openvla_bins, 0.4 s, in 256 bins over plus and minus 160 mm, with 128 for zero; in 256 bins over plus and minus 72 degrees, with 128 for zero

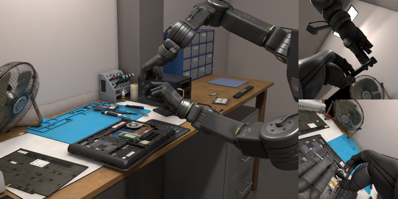R 6 -37 1064, 0 96 28, -93 -10 36, 26, tips 13 20 105, 20 58 105, 5 58 105, -8 34 54, -18 32 49. L -4 -17 1022, -89 8 45, 22 94 26, 6, tips 12 -29 105, 20 -47 106, 6 -48 105, -9 -36 47, -18 -35 42. Camera 450, 0 -96 -28

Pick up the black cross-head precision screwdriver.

128 112 124 128 128 128 81 128 128 128 128 128 128 128 128 128 128 128 128 128 128 128 127 129 129 134 129 125 0 128 128 128 128 128 128 128 128 128 128 128 128 128 128 128
